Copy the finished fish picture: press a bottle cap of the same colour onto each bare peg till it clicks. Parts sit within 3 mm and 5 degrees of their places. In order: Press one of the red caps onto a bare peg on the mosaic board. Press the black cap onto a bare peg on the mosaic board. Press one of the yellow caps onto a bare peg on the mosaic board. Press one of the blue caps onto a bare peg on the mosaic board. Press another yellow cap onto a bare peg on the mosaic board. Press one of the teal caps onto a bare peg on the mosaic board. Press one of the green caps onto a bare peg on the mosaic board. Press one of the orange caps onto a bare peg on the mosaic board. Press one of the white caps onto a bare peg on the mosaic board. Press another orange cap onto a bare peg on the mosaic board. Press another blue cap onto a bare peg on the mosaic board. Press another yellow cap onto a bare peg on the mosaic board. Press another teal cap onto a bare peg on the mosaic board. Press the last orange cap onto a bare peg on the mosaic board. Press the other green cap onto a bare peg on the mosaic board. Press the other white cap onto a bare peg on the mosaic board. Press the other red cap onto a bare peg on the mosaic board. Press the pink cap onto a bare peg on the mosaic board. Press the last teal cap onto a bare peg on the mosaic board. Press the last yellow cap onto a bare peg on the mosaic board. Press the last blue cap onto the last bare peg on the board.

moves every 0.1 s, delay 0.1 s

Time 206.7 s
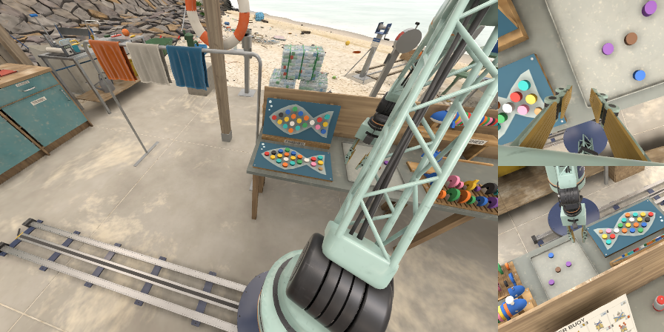C547 R645670416498600501573502432046e608487362

R550501479
R549501479
R549503479
R545509481
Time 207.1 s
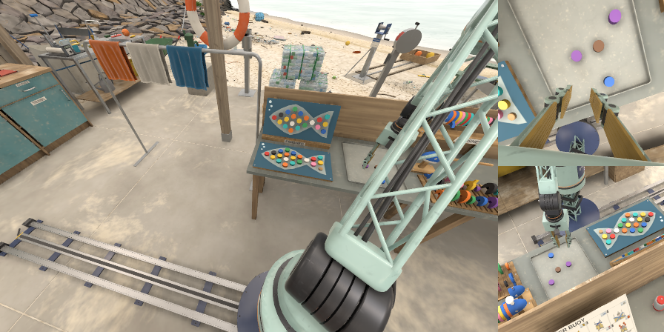C547 R666670407498600501573502432046e621490355

R540514483
R527518489
R513518494
R504512499
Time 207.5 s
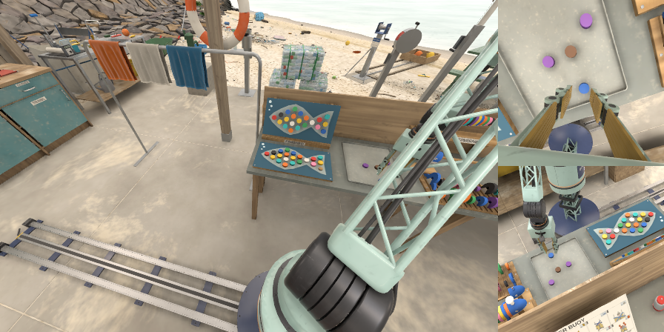C547 R682675400498600500573502432046e632496352

hold
hold
hold
R500507500
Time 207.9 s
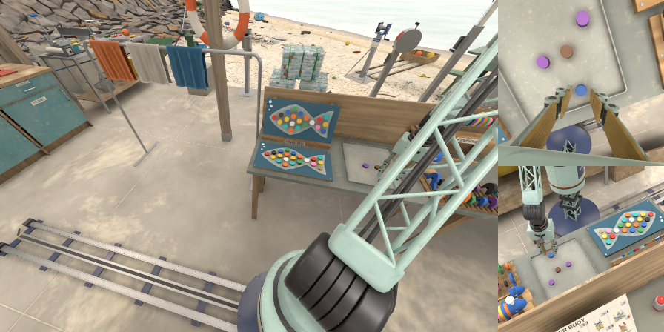C547 R684678400499600500573501432046e633498353

R500513500
R500516500
R500511500500500500460
R500506500500500500460
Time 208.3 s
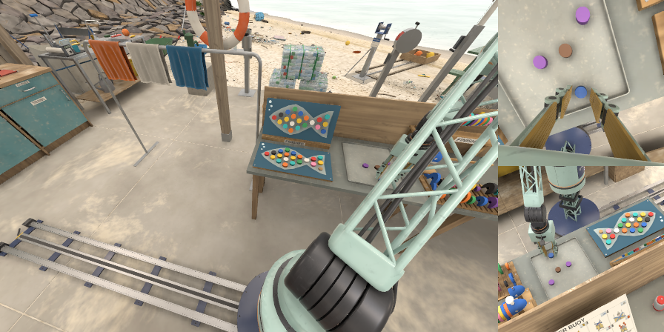C547 R684682400500600500573500432046e635500354

R500503500500500500460
R500502500
R500500500500500500464
hold
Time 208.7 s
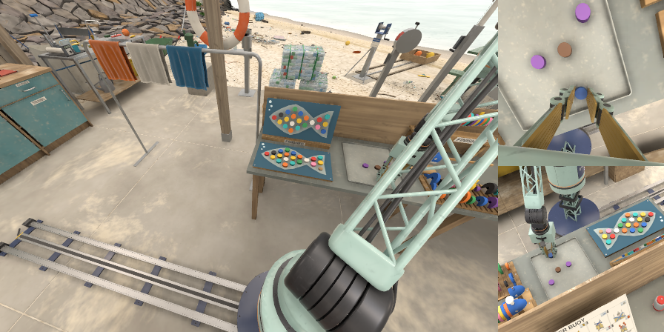C547 R684684400500600500573500432030e635502355

hold
hold
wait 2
R498489501
R493476502
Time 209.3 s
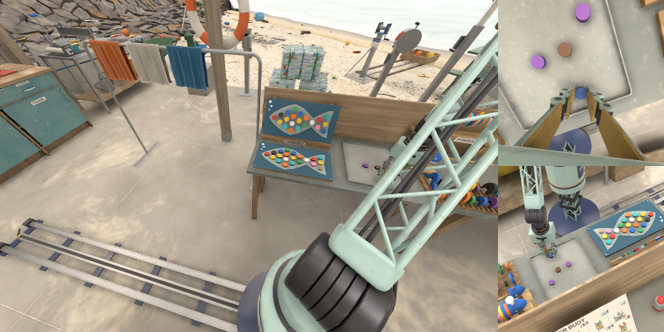C547 R684684400499600500573500432029e635502355

R479467505
R465470509500500500500
R453479513
R447489514
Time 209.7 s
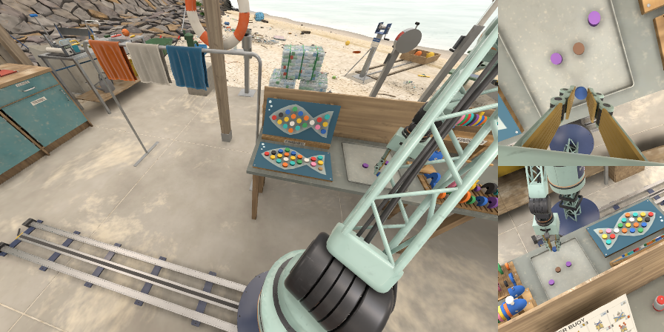C547 R673672403501600501573500432029e627492353

R445497515
R444500515
R444500515
R444501515
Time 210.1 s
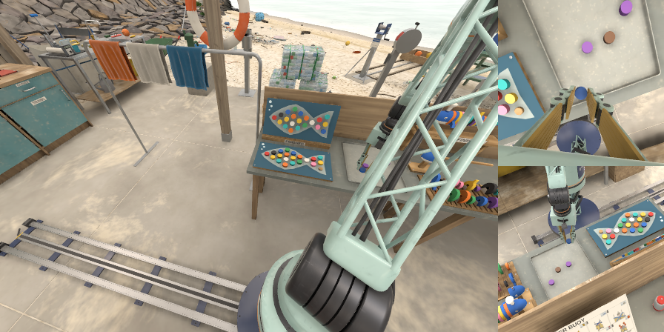C547 R651670409501600500573499432029e612486358

R444500515
R444500515
R445501515
R445502515
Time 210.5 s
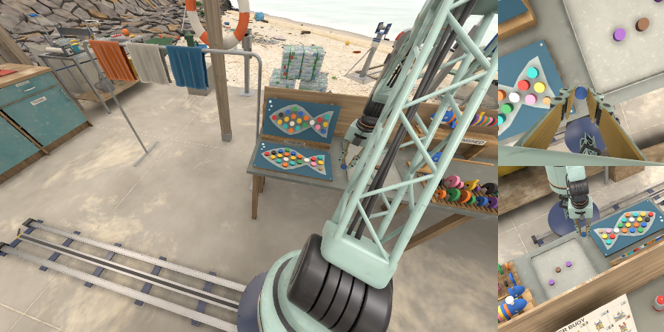C547 R627670415502600500573499432029e599483363

R448506514
R453509513
R467514509
R480516506
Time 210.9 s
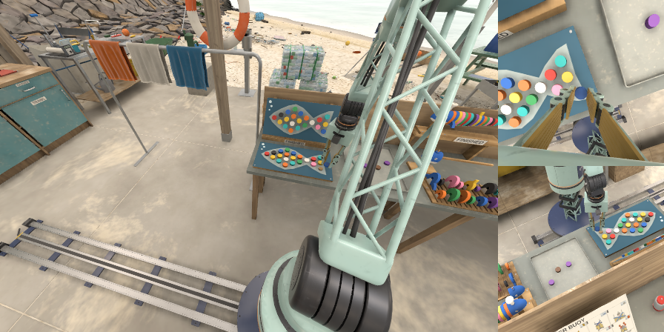C547 R607672420501600500573499432029e586482370

R492511502
hold
R501500500
hold
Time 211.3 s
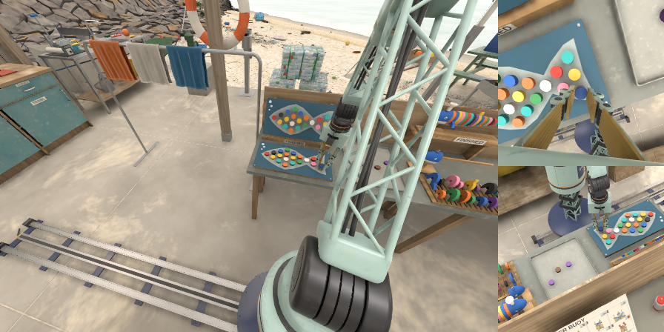C547 R604676421500600500573500432029e584485373

hold
hold
R500504500
R500509500
R500510501
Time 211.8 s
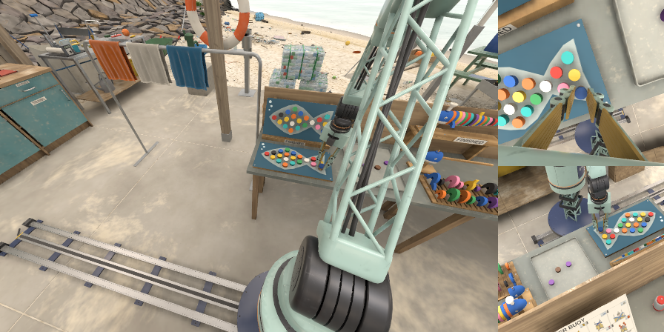C547 R604676421500600500573500432029e584485374

R500509500
R500508500
R500509500
R500508500
